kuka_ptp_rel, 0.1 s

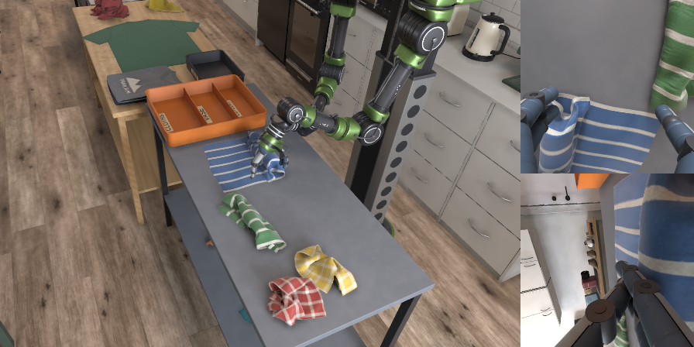R joints -42 -10 91 -128 -52 -57, 541 -15 90, 95 1 -31, -31 0 -95, 0, tips 0 25 141, 12 18 157, -12 19 157. L joints -5 13 106 -8 -80 -169, 590 196 112, 0 0 -100, 99 14 0, 112, tips 0 65 145, 12 -63 147, -12 -64 147. Torso joints 658. Base. Camera 1146 1202 1083, -35 -67 -65, -91 42 5

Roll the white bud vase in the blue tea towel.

R: PTP_REL {A1 0.62, A2 0.62, A3 -0.66, A4 -0.45, A5 0.45, A6 0.54}
R: SET_thumb({thumb_x 0.0, thumb_y -5.0, thumb_z 4.5})
R: SET_index({index_x 0.0, index_y -1.4, index_z -0.4})
R: SET_middle({middle_x 0.0, middle_y -3.7, middle_z -1.2})
L: GRIP(111.8)
